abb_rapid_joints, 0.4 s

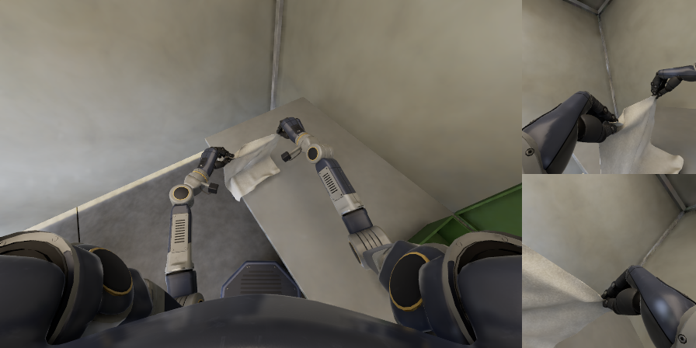R joints 31 29 -51 77 47 -21 -25, 660 -81 221, 58 29 -76, 68 34 65, 0, tips 12 42 125, 22 48 125, 4 51 127, -12 47 122, -28 48 110. L joints 43 -6 -33 98 72 -36 -49, 531 123 213, 56 -55 -62, -76 -6 -64, 0, tips 16 -42 125, 25 -50 126, 4 -49 126, -12 -47 122, -28 -49 109. Torso joints 683. Base. Head 0 57. Camera 104 0 751, 54 0 -84, 0 -100 0
T_ROB_R: MoveAbsJ [31.0,29.4,-50.6,77.1,46.8,-20.6,-24.9], vmax, fine, tool0;
T_ROB_R: g_MoveTo 0.0;
T_ROB_R: Set_thumb [12.2,42.4,125.1];
T_ROB_R: Set_index [21.5,47.7,124.8];
T_ROB_R: Set_middle [3.8,51.4,126.5];
T_ROB_R: Set_ring [-12.4,46.8,121.7];
T_ROB_R: Set_little [-27.9,48.5,109.6];
T_ROB_L: MoveAbsJ [43.3,-6.3,-32.7,98.1,72.1,-35.6,-49.4], vmax, fine, tool0;
T_ROB_L: g_MoveTo 0.0;
T_ROB_L: Set_thumb [15.6,-42.0,124.7];
T_ROB_L: Set_index [25.0,-49.9,125.6];
T_ROB_L: Set_middle [3.7,-48.7,126.4];
T_ROB_L: Set_ring [-12.4,-47.4,121.9];
T_ROB_L: Set_little [-27.8,-49.2,109.4];
Set_torso [683.3];
Set_base [0.0,0.0,0.0];
Set_head [0.0,57.1];

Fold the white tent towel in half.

T_ROB_R: MoveAbsJ [31.6,30.2,-45.8,87.0,40.3,-31.6,-17.6], vmax, fine, tool0;
T_ROB_R: Set_thumb [17.2,63.9,116.9];
T_ROB_R: Set_index [19.8,37.7,120.4];
T_ROB_R: Set_middle [4.7,43.1,123.1];
T_ROB_R: Set_ring [-12.4,47.3,121.7];
T_ROB_R: Set_little [-27.8,48.4,109.6];
T_ROB_L: MoveAbsJ [41.6,-6.3,-34.0,109.9,55.8,-38.1,-29.9], vmax, fine, tool0;
T_ROB_L: Set_thumb [17.2,-64.1,115.6];
T_ROB_L: Set_index [20.0,-36.9,120.1];
T_ROB_L: Set_middle [4.1,-41.7,122.5];
T_ROB_L: Set_ring [-12.4,-47.3,121.9];
T_ROB_L: Set_little [-27.6,-49.3,109.3];
Set_base [0.0,-0.1,0.0];
Set_head [0.2,57.0];
